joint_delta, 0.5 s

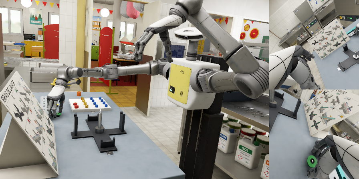R joints 74 31 -56 63 84 -60 -15, 820 -74 20, 0 0 -100, 57 82 0, 51, tips 13 17 134, 26 85 135, 6 84 135, -10 43 71. L joints 65 88 -13 111 91 -103 40, 539 439 386, 0 0 -100, -100 0 0, 104, tips 9 10 133, 25 -112 135, 7 -113 135, -11 -113 131. Torso joints 649. Base. Camera 880 1095 440, -38 -90 -23, -92 37 9

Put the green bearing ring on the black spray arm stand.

R498499500498499502499490t501505500i500495500m501495501 B500500500
